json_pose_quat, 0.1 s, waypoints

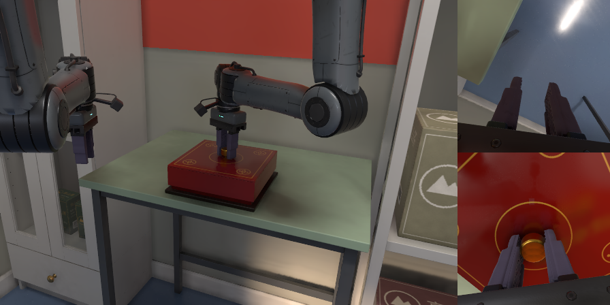R 352 -263 918, 0 0 -100, 98 21 0, 29. L 453 96 934, 0 0 -100, -85 53 0, 31. Base. Camera -451 251 1269, 79 -51 -35, -53 -85 4
{"right": {"position": [0.352, -0.263, 0.918], "rotation": [0.002, -0.627, -0.779, -0.001], "gripper": 0.029}, "left": {"position": [0.453, 0.096, 0.934], "rotation": [0.001, 0.485, -0.875, 0.001], "gripper": 0.031}, "base": [0.000, 0.000, 0.000]}

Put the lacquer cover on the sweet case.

{"right": {"position": [0.352, -0.263, 0.909], "rotation": [-0.001, -0.633, -0.774, -0.001], "gripper": 0.000}, "left": {"rotation": [-0.001, 0.485, -0.875, -0.002]}, "base": [0.000, 0.000, 0.001]}
